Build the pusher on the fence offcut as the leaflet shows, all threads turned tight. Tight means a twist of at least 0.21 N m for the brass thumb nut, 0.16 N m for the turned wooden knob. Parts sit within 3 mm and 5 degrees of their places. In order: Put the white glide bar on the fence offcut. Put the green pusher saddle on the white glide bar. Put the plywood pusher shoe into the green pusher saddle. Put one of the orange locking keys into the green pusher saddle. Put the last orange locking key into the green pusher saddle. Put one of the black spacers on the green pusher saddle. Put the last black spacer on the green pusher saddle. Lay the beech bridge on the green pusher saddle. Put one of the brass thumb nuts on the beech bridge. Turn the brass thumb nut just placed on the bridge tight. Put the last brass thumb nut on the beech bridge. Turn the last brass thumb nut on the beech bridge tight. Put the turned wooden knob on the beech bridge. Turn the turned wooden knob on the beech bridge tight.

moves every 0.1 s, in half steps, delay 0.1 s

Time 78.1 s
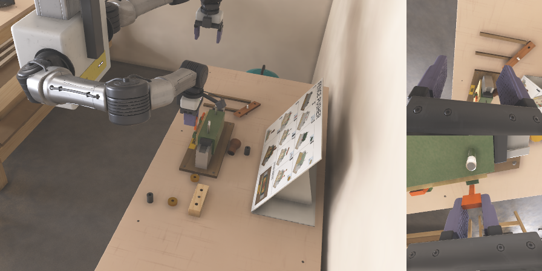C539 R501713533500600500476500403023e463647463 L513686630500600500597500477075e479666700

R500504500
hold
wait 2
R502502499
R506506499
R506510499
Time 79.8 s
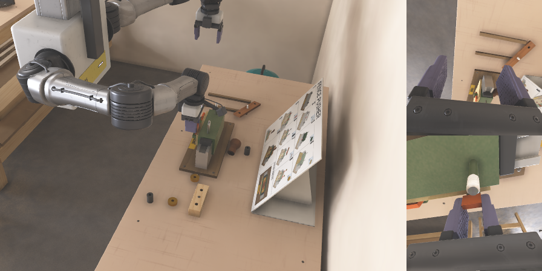C539 R502720533500600500476500403023e465651464 L513686630500600500597500477075e479666700

R498514501
R498514501
R500514500
R500514500
R498514501
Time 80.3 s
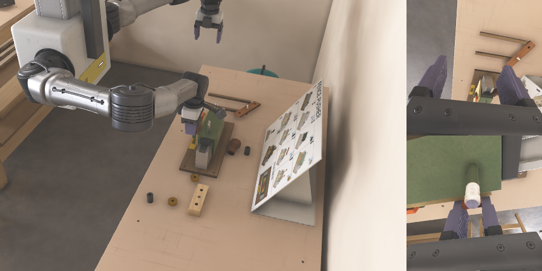C539 R502723532500600500476500403023e465653464 L513686630500600500597500477075e479666700

R498510501
hold
hold
R500500500500500500500
hold
hold
hold
R500500500500500500511
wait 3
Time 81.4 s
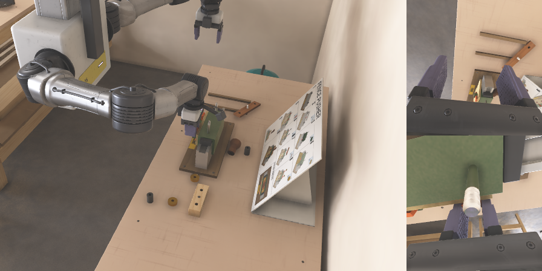C539 R502724533501600500476500403023e465653464 L513686630500600500597500477075e479666700

hold
hold
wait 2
R500492500
R500480500
R500462500
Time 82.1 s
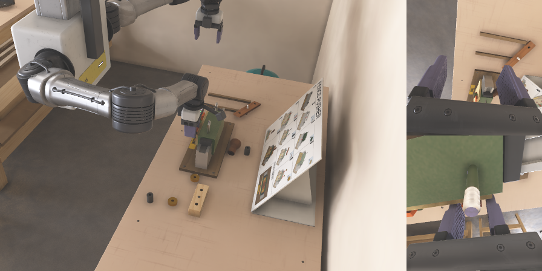C539 R502723533501600500476500403034e465652464 L513686630500600500597500477075e479666700

R503448501
R516430502500508500500
R536418502500518500500
R564426501500528500500e508466527
R585448500501532502500e520478541
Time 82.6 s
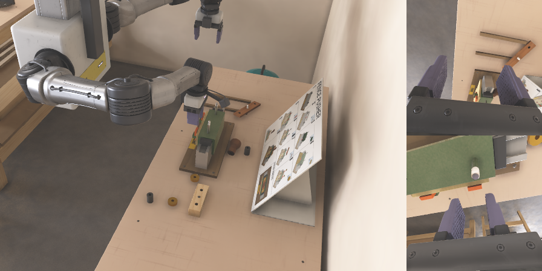C539 R506708533501600500470500405034e464646465 L513686630500600500597500477075e479666700

R597476501501536502500
R599498502500538500500
R597520501499538498500
R594536500499538498500
R588552501500536500500
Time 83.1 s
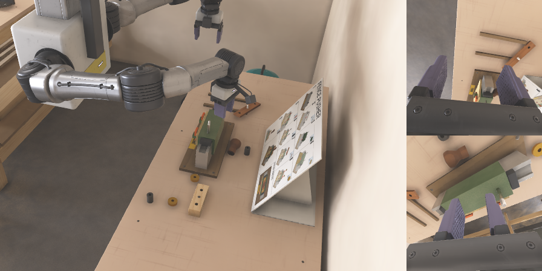C539 R530703533500600500442500419034e471646477 L513686630500600500597500477075e479666700

R581568501500536500500
R568582501499534498500
R555588500499530498500
R537584499499524498500
R522574499499516498500
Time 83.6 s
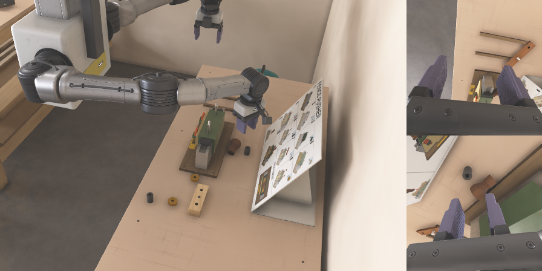C539 R550722533499600500419500442034e480663494 L513686630500600500597500477075e479666700

R511558500499510498500
R504544500500506500500
R500524500
R500508500
hold
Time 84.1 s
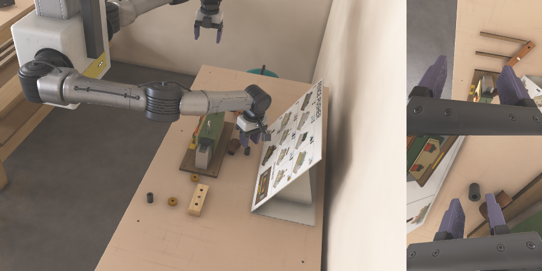C539 R552733533499600500415500448034e481669497 L513686630500600500597500477075e479666700

hold
R499510498
R499522498
R499534498
R500536500
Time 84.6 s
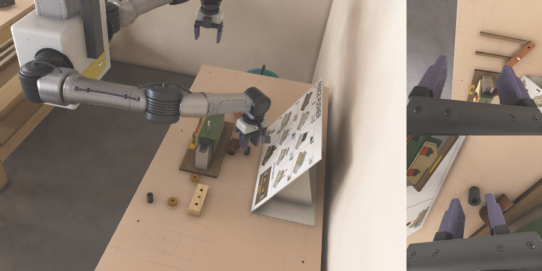C539 R552737533500600500415500448034e481671497 L513686630500600500597500477075e479666700

R500530500
R500520500499500498500
R500510500
hold
hold
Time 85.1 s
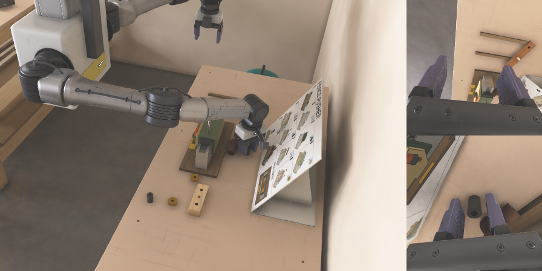C539 R552741533500600500415500448034e481674497 L513686630500600500597500477075e479666700

R502500499500500500466
hold
R500500500
hold
hold
hold
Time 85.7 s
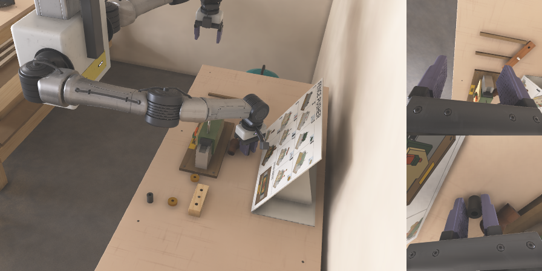C539 R552741533500600500415500448019e481674497 L513686630500600500597500477075e479666700

hold
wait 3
R500490500
R500476500
R498454501500498500500e499464494 Le500502500
R493438505500494500500
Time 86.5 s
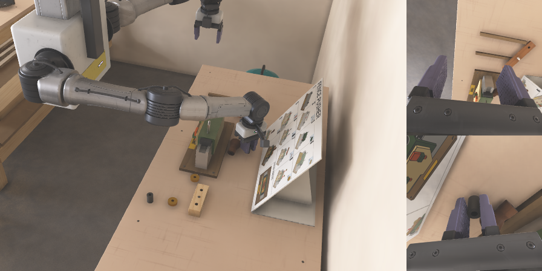C539 R552737533500600500415500447019e481671497 L513686630500600500597500477075e479666700

R479420516500486500500
R463412525501476502500
R450410535501470502500
R441416541501466502500
R435422546500464500500
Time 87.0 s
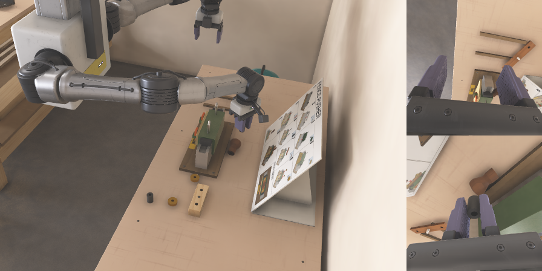C539 R544717539500600500426500433019e479658492 L513686630500600500597500477075e479666700

R434428549500466500500
R430436550498468501500
R432446549499470503500e487454499
R445464539501478502500
R462484528501486502500
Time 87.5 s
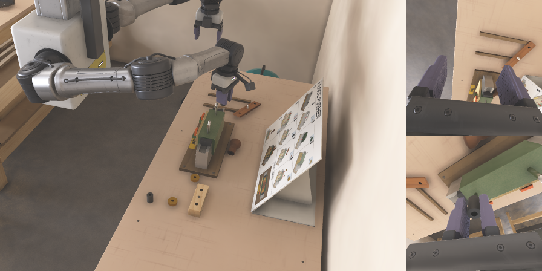C539 R526700551500600499448500415019e475645488 L513686630500600500597500477075e479666700

R480500513500492500500
R492504506
hold
hold
hold
R500504500
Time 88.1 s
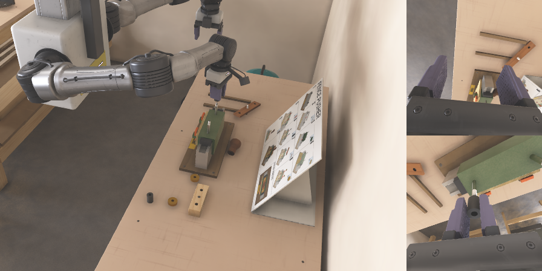C539 R523700553500600500452500412019e474643488 L513686630500600500597500477075e479666700

R500508500
R500510500
R500512500
R500512500
R500512500
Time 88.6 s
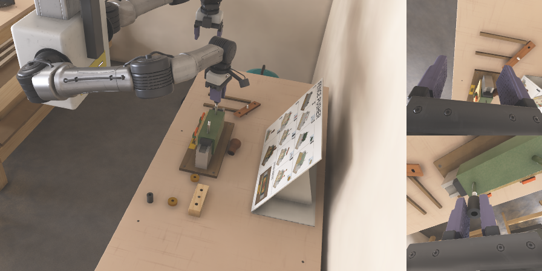C539 R523702553500600499452500412019e475644488 L513686630500600500597500477075e479666700

R500510500
R500512500
R500512500
R500512500
R500510500
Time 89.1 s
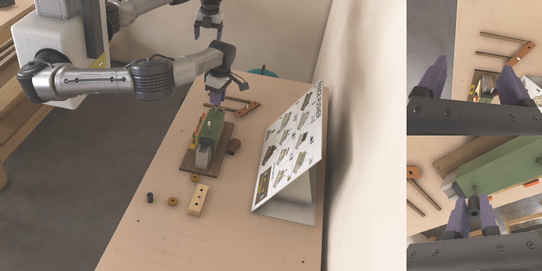C539 R523706553500600500452500412019e475646488 L513686630500600500597500477075e479666700

R500512500
R500512500
R500514500
R500500500
hold
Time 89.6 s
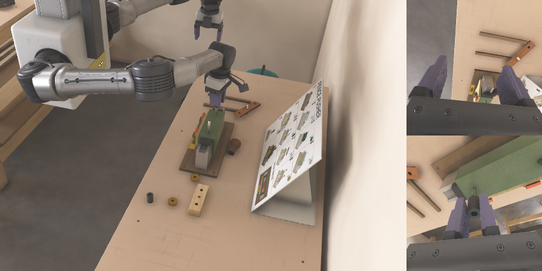C539 R523706553500600500452500412019e475646488 L513686630500600500597500477075e479666700

hold
hold
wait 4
R502502499
hold
R501502502
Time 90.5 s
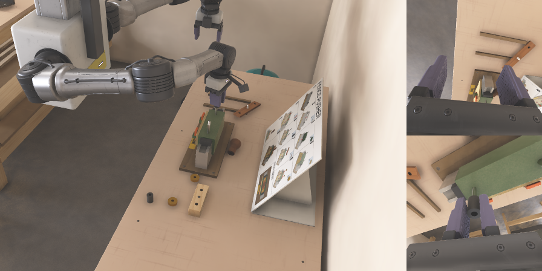C539 R523707553500600500452500412019e476646488 L513686630500600500597500477075e479666700

R499500503
R496500502
R496500500
R497500499
R499500498
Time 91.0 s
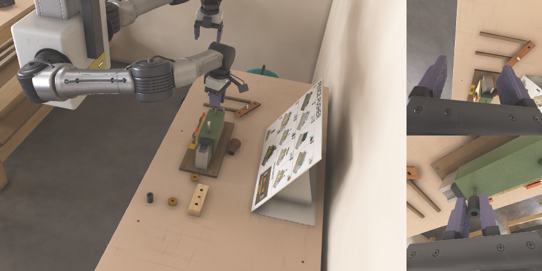C539 R522707553501600500452500412019e475646488 L513686630500600500597500477075e479666700

R501500497
hold
R503502501
R503504501
R500508500
R498510501
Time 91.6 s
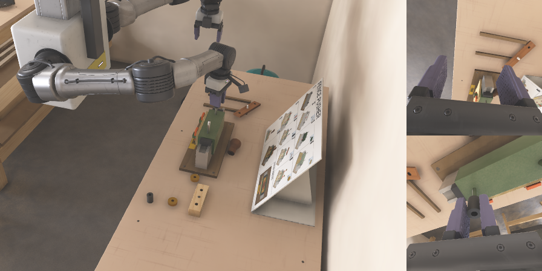C539 R523707553500600500452500412019e476647488 L513686630500600500597500477075e479666700

R498512501
R500510500
R500510500
R500510500
R500512500
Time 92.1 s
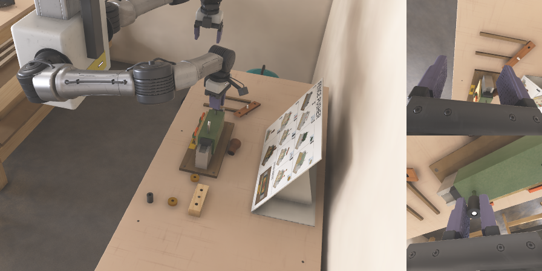C539 R523710553500600500452500412019e476648488 L513686630500600500597500477075e479666700

R500510500
R500510500
R500510500
R500512500
R500510500
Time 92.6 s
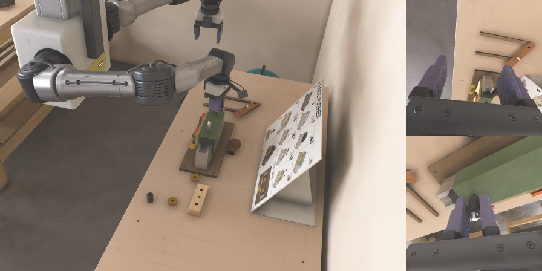C539 R523713553500600500452500412019e476650488 L513686630500600500597500477075e479666700

R500510500
R500510500
R500510500
R500506500
hold
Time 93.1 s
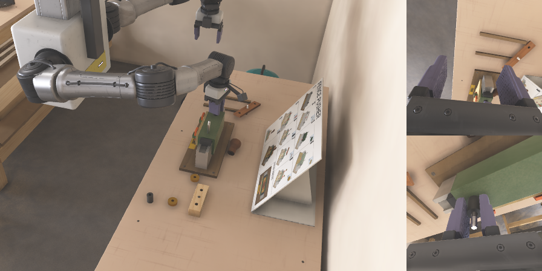C539 R523715553500600500452500412019e477651488 L513686630500600500597500477075e479666700

hold
R500502500500500500511
hold
hold
hold
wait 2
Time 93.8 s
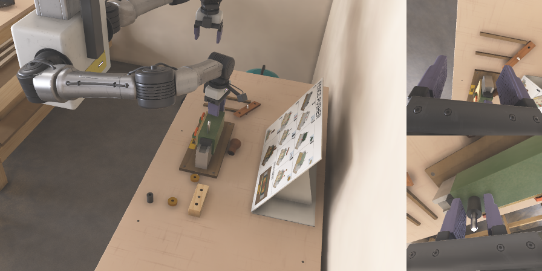C539 R523716553500600500452500412030e477651488 L513686630500600500597500477075e479666700

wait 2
R500490500
R500476500500500500504
R499458498
R495444493
R484440474500502500500
R471446454500504500500e470462452
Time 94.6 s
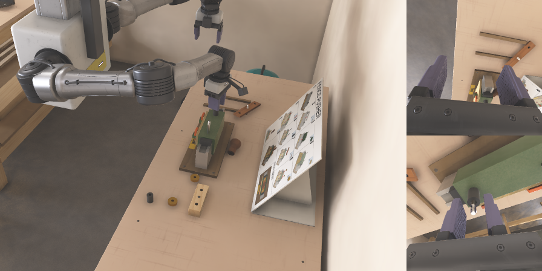C539 R522706552501600500452500412034e474646485 L513686630500600500597500477075e479666700

R458462429501506502500e458466429
R450480415501506502500
R444496407500508500500
R442506407500508500500
R442514407501508502500
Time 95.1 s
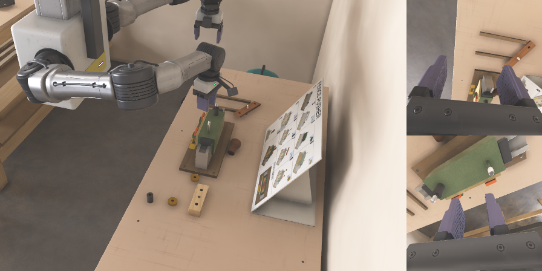C539 R510700532501600500447501415034e461641464 L513686630500600500597500477075e479666700

R445520409499508503500e436510419
R445524409498510501500e432510425
R445528410500510500500e427512427
R445534410501510502500
R446534412500508500500
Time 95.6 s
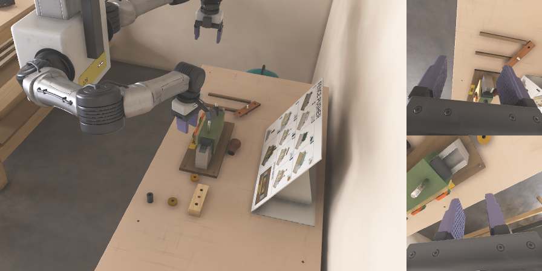C539 R495706509500600501440501420034e443645444 L513686630500600500597500477075e479666700

R447538414498508501500
R448544416498508501500
R449550418501508502500
R451554419500508500500e418536457
R454558424500508500500e424536466
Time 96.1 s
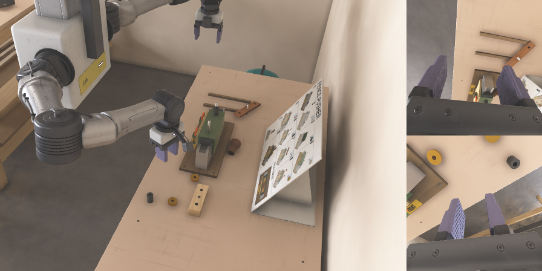C539 R482717487500600501435500424034e422655430 L513686630500600500597500477075e479666700

R460560433498506501500e436534473
R469562448498504501500
R478556466500504500500
R489544481
R496530491
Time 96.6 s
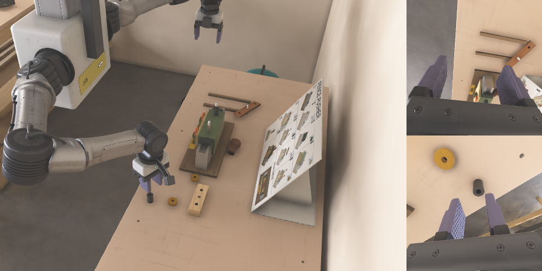C539 R473732473500600500431500428034e411662425 L513686630500600500597500477075e479666700

R498516496
hold
hold
hold
R501508502
R501518502
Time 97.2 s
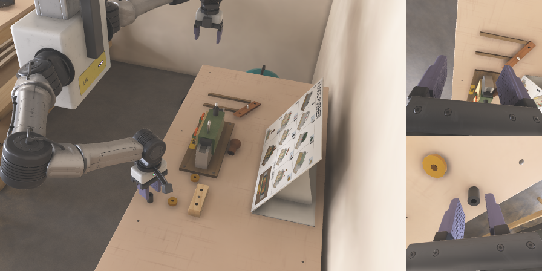C539 R473735472500600500431500428034e411663425 L513686630500600500597500477075e479666700

R500526500
R500528500
R500522500
R500516500
hold
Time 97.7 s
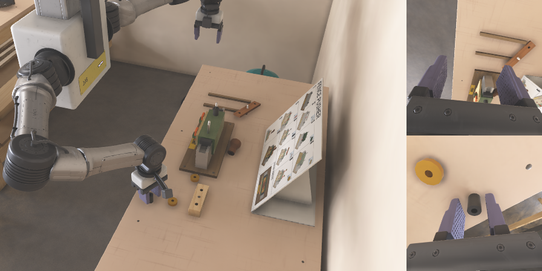C539 R473741472500600500431500428034e413666425 L513686630500600500597500477075e479666700

hold
hold
R500500500498500501466
hold
R501500502500500500500
hold
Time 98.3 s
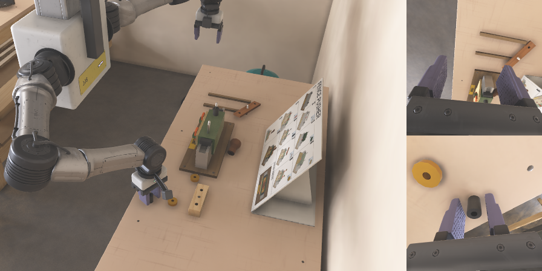C539 R473741472500600500431499428024e413666426 L513686630500600500597500477075e479666700

hold
hold
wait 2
R499490498
R501478502
R512464517500498500500e513482505
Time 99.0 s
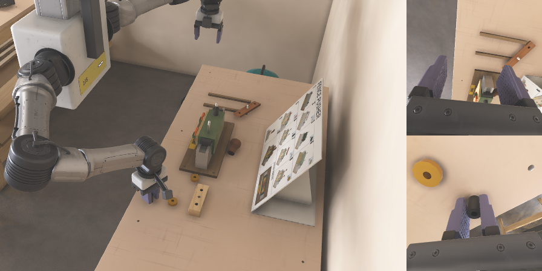C539 R473740472500600500431500428019e413665425 L513686630500600500597500477075e479666700

R528456534500496500500e539472514
R545448552500494500500
R553444566500492500500
R555442572500490500500
R556442574500488500500
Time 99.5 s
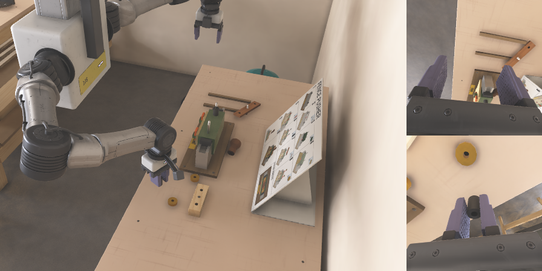C539 R482728484500600500435500424019e427657432 L513686630500600500597500477075e479666700

R558444573500488500500e575460546
R559444575500488500500e576460554
R558444573500488500500e570464555
R558446573502488499500e567470558
R559448575502488499500e564472561
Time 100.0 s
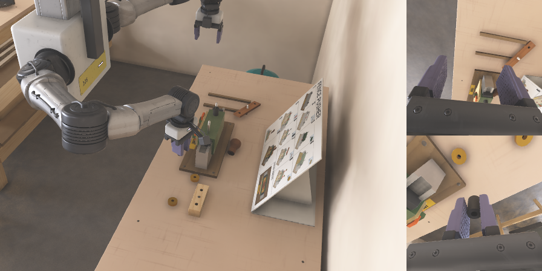C539 R496714501499600499442499418019e443650442 L513686630500600500597500477075e479666700

R559450575500488500500e561474565
R559454575499490498500e558476568
R556458569499492498500
R547470558502494499500
R534482544502496499500
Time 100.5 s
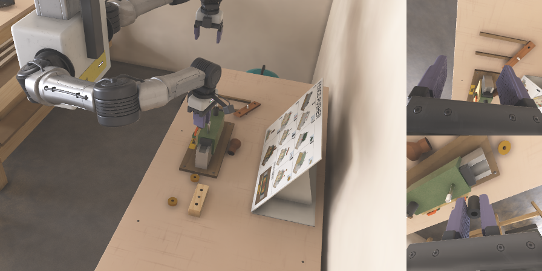C539 R512701522500600499451500413019e461643462 L513686630500600500597500477075e479666700

R519496524500498500500
R508502509
hold
R500502500
hold
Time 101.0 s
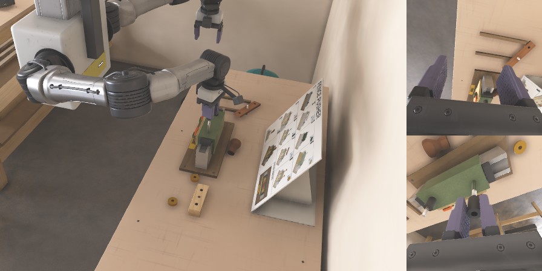C539 R516700527500600500452500412019e463643465 L513686630500600500597500477075e479666700

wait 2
R500504500
R500508500
R500512500
R500512500
R500512500
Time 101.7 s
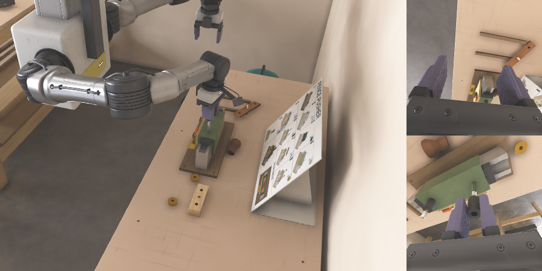C539 R516701527500600500452500412019e463644465 L513686630500600500597500477075e479666700

R500512500
R500512500
R500512500
R500510500
R500510500
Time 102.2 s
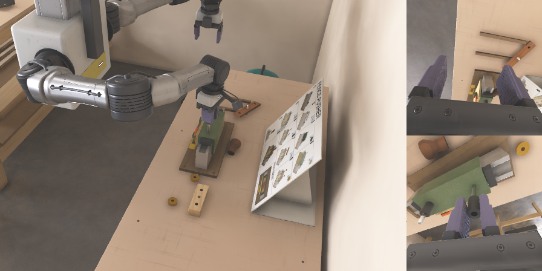C539 R516705527500600500452500412019e464646465 L513686630500600500597500477075e479666700

R500512500
R500512500
R500512500
R500510500
R500512500
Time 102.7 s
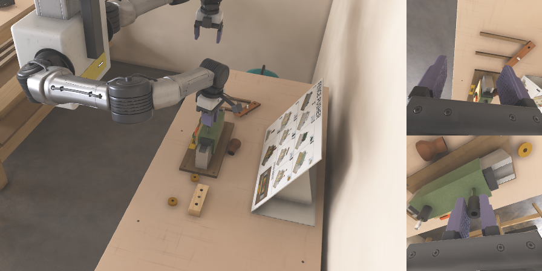C539 R516708526500600500452500412019e464647465 L513686630500600500597500477075e479666700

R500512500
R500512500
R500510500
R500512500
R500512500
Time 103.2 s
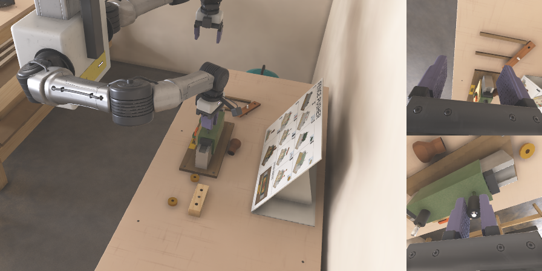C539 R516711526500600500452500412019e465649465 L513686630500600500597500477075e479666700

R500512500
R500510500
R500512500e501498502
R500512500
R501510502
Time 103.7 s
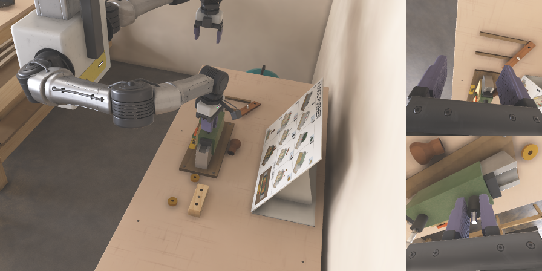C539 R516714526500600500452500412019e465649465 L513686630500600500597500477075e479666700

R500510500
R500506500
hold
hold
R500502500500500500511
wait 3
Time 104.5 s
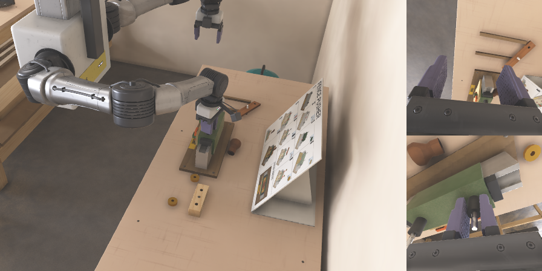C539 R516715527500600500452500412019e466650465 L513686630500600500597500477075e479666700

hold
hold
R500500500
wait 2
R500488500 L511512491500502500471
R500474500 L526526480500504500500
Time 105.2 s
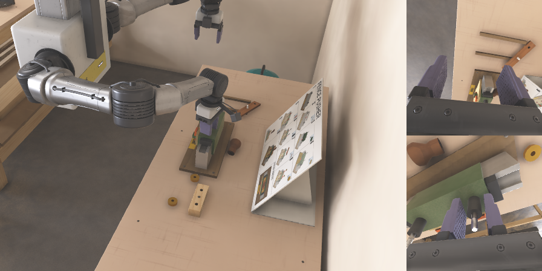C539 R516716527500600500452500412030e466650465 L513686630500600500597500477075e479666700

R498450496 L545544467497508499500
R494430492 L560556456496512500500
R480418474 L569566448495518498500
R466418452 L572570445495522498500
R450434430e434466439 L574572444493524499500
